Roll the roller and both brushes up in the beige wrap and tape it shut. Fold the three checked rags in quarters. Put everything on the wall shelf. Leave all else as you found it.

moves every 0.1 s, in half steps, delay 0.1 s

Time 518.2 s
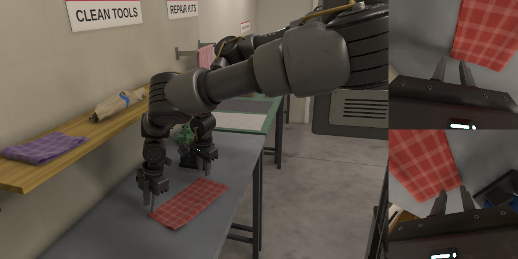C522 R498645497496599511438489578031e531537525 L453647448481598499576514436029e481541402

R499478489496536501503 L539472490515470499505
R501482490496536501500 L542476493518468497500
R501482492496536501500 L542478493518466497500
R501484492495538503500 L542480493518466497500
R500486494495538503503 L546482496518468497500
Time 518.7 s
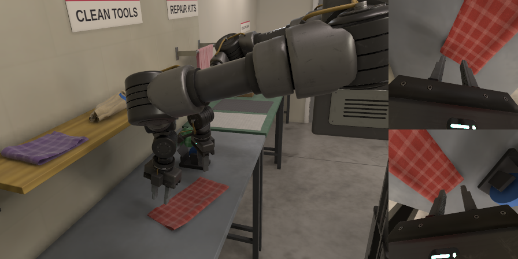C522 R498640494498600508468492595034e532536527 L464640446481598509591521465034e474539388

R502490494493536502500 L550486502517468499500
R501494496494536500500 L554490507517468499503
R502498501496536501500 L557494512517468499500
R501500503495534503500 L558498515518468497500
R499500502495534503500 L562500516518468497500
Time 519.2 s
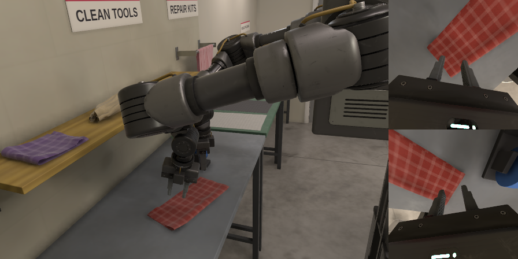C522 R498639494498600503502497600037e535538530 L478637448477595519597523498037e474544383

R499500502496536501500 L561498518517468499500
R501502503496536501500 L563500519517468499500
R501504503495536503500 L563502520518466497500
R501504503495534503500 L561504524518466497500
R501504503496532501500 L558506529517468499500
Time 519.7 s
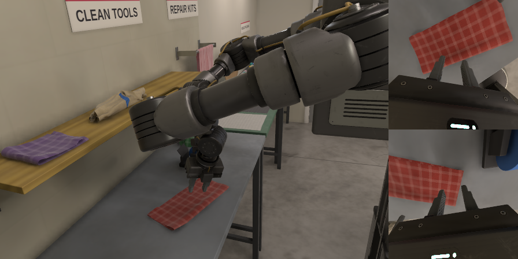C522 R498639494497600499535502594037e538541533 L495637454472592527593519532037e479553388

R501508503496530501500e508506507 L556508533517470499500
R501510504495528503500 L551510538517470499500
R501510504495528503500 L550514540515470499500
R501510503496526501500 L552514540515472501500
R501514503497524501500 L549516543515472501500
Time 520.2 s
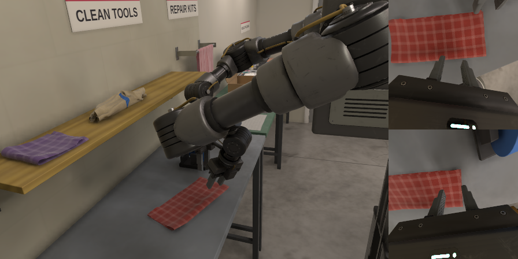C522 R499642495496600496559506581037e541544535 L509641464464588532580512559037e490563400

R499516504497522501500 L542520545515474501500
R499524504497516501500 L532524550511480499500
R501530503498510499500 L523526552509486499500
R501526503500506500500 L514522540506490500500
R499518502500504500500 L510516527504494501500
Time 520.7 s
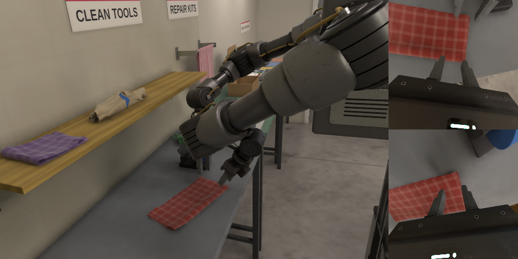C522 R499648496495600495569508572037e543549535 L517647477458585533568505573037e502569410

R500508500 L503506511502498501500
L501500504
L498500499
hold
R499500502
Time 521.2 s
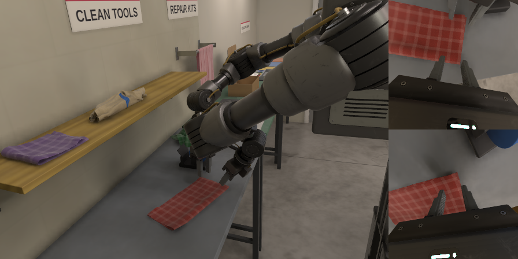C522 R499649496495600495570508571037e543550534 L517648479458584533568505574037e503569411

R499502504500498500500 L501502504500498500500
R496506507499496502500 L499506508498496499500
R492510510499494502500 L499512515499494497500
R491514516500492500500 L498518518499492497497
R491520514500492500500 L497522516499492497500
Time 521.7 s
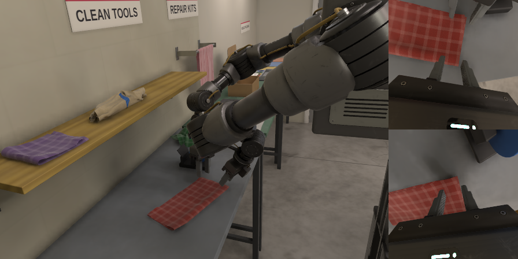C522 R497651499494600494566508574037e543551534 L517650482457585530564505576037e506570414

R495524509500494500500 L497522510498494499500
R497520503 L499518504500498500500
R498514499 L500512500
R501506498 L499506497
R501502498
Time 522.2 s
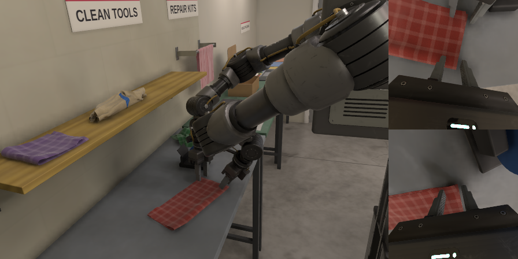C522 R496656500495600494564508576037e542553532 L517655483457586529562505578034e508571415

L500500500
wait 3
R500500500 L500500500
R500504500 L500502500
R500506500 L497504501
R500506500 L497504501
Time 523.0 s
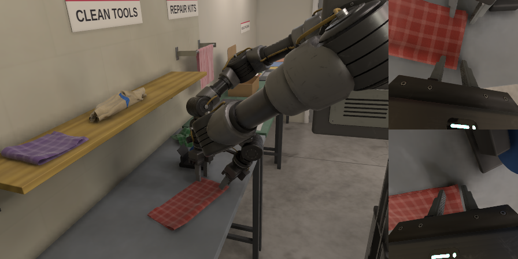C522 R496657500494600494564508576037e543553532 L517655483457586529562505578034e509571416

R500506500 L499504502
R501506498 L499504502
R501506498500500500496 L497504501500500500497
R499506497497500501500 L496504501
R499506497497500501493 L494504498
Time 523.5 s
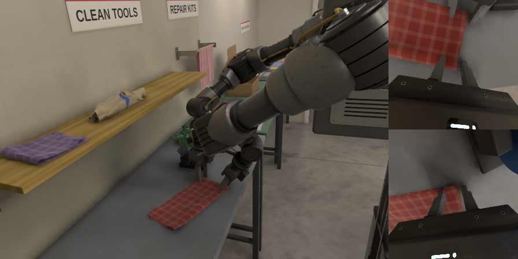C522 R496657500495600495565507576035e543554532 L516656483457586529562505578031e509570416

R496506494
R492506491497500501496 L494504498497500501495
R493504489 L492504498
R494504492497500503496 L494504498500500500496
R496506494 L493506496
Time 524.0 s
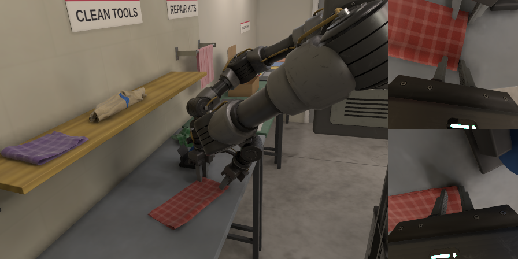C522 R496657499494600494565508576024e542554532 L516656483456586528562506578022e509570416

R496506494497500501496 L493506496497500501497
L493504496
R494504494497500501496 L493506496498500499496
R494506494497500503500 L493506496500500500500
R494506494497500503496 L494506494500500500497
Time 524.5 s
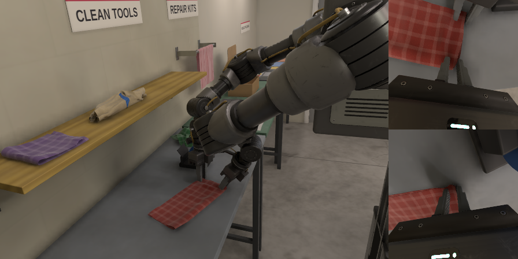C522 R495657499493599492564510576017e543554532 L515656483456585528562507578017e509570416

L496506494497500501500
R496504494497500501493 L494506494497500501492
R492506493497500501493 L492506493498500499492
R492506493500500500500 L492508491
R492506493 L493508489
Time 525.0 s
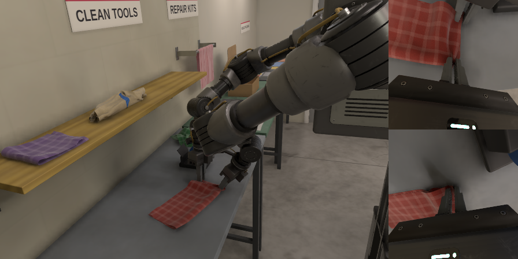C522 R494657497492599491564512576008e542554531 L514656482455585527562508578007e508570415

R494506494 L492508491
hold
hold
R497506501
L497506495
hold
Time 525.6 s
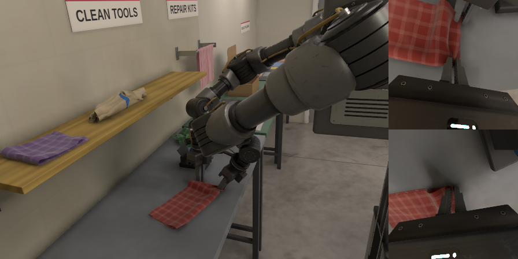C522 R494657496492599491564512576008e542554531 L513656481455585527562508578007e507570414

hold
hold
R498500499 L497502495501500498500
R495494496 L496494492
R492484493 L492484491503500497500
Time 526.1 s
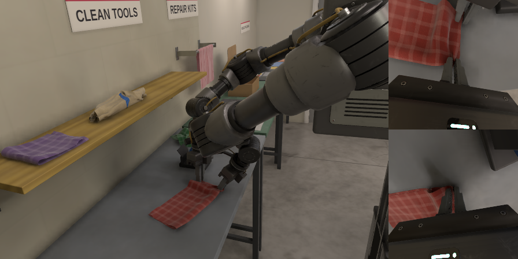C522 R493656496492599491564512576006e542554531 L513655480456585528562507578006e506570413

R490474491 L491474489508502496495
R491468489499502502495 L489468488507502498500
R490470486 L489468488506502500500
R490472486 L490470486506504500500
R487472487501498503500 L490470486508504501500
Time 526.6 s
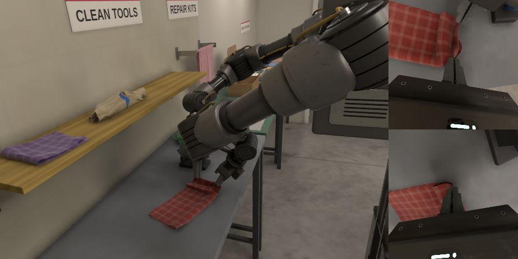C522 R491649493491599491565513575002e540550531 L510647477458584534564501577002e498567407

R487472487 L487472487508502501500
R488474486499500502500 L487472487508502501500
R491480489 L490478491
R494486492 L496486492504502501500
L499494497
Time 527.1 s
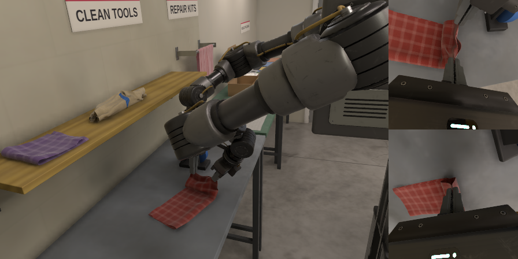C522 R488643490490599491564514576002e538547530 L508641474458581540566497575002e492565402

R500498500
hold
hold
R497494495 L497494495
R494488492499500502500 L494490492503502499500
R488482486501500504500 L488482486504504499500
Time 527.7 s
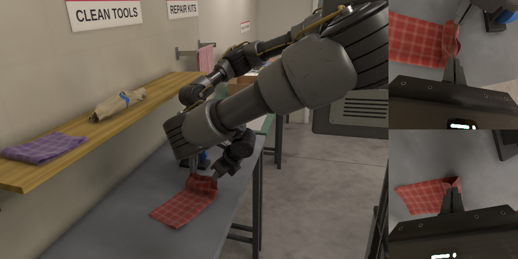C522 R488641489490599491564514576002e538546530 L507640474458581541566497575002e491564400

R485476480501500504500 L483476480506504500500
R484472478499500504500 L482474479508504501500
R484472478499500504500 L482474479506506500500
R482476477501500504500 L482476477507506498500
R480480477500498506500 L480478477507504498500
